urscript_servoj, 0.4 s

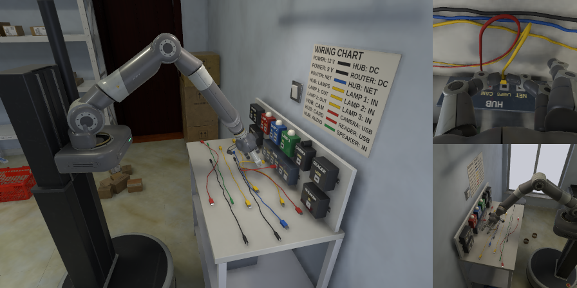R joints -22 50 -10 96 7 5 -89, 758 157 51, 51 4 -86, -12 99 -3, 8, tips 0 -19 159, 30 95 177, 0 12 161, -30 94 176. Torso joints 780. Camera 507 -860 671, 4 89 -45, 100 -4 -1
servoj([-0.3902, 0.8650, -0.1759, 1.6802, 0.1256, 0.0892, -1.5590])
rq_move(242)
set_thumb([0.000, -0.019, 0.159])
set_index([0.030, 0.095, 0.177])
set_middle([0.000, 0.012, 0.161])
set_ring([-0.030, 0.094, 0.176])
set_torso([0.780])

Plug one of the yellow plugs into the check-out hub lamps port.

servoj([-0.3886, 0.8896, -0.1781, 1.6397, 0.1185, 0.1093, -1.5609])
rq_move(255)
set_thumb([0.000, -0.011, 0.154])
set_index([0.030, 0.092, 0.177])
set_middle([0.000, -0.001, 0.153])
set_ring([-0.030, 0.093, 0.177])
